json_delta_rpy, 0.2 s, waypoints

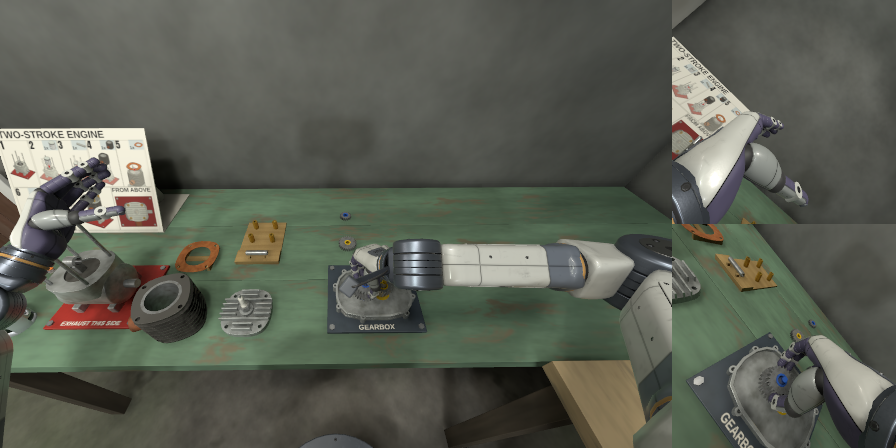R 441 -70 61, 0 0 -100, 93 37 0, 42, tips 15 16 124, 24 73 125, 7 74 125, -10 42 56, -22 42 51. L 486 399 299, 61 -78 11, -73 -61 -31, 96, tips 15 12 123, 21 -106 124, 4 -106 125, -13 -107 122, -28 -104 102. Base. Camera 132 -1 554, 71 -1 -70, -1 -100 0

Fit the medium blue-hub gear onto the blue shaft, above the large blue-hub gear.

{"right": {"position": {"x": 0.1, "y": 0.0, "z": -6.8}, "rotation": {"roll": 0.1, "pitch": -0.1, "yaw": 0.0}, "grip": 0.28, "thumb": {"thumb_x": 0.9, "thumb_y": 15.2, "thumb_z": -2.2}, "index": {"index_x": -0.5, "index_y": -5.0, "index_z": -0.7}, "middle": {"middle_x": -0.3, "middle_y": -7.4, "middle_z": -2.0}, "ring": {"ring_x": -0.2, "ring_y": 0.3, "ring_z": -0.4}, "little": {"little_x": 0.7, "little_y": -0.9, "little_z": 0.8}}, "left": {"position": {"x": -0.1, "y": 0.0, "z": 0.0}}, "base": {"forward": 0.0, "left": -0.1, "turn_left": 0.0}}
